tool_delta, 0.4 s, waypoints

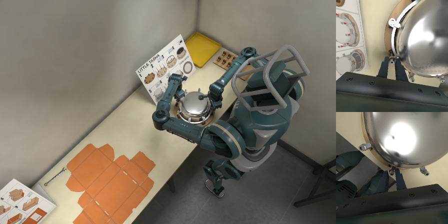R 203 1278 723, 0 100 0, -29 0 96, 18. L -22 1278 799, 0 100 0, 59 0 -80, 18. Base. Camera 1381, -6 88 48, 100 6 0

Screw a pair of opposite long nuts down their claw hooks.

R500500500500500393500 L500500501500500393500 B500500500
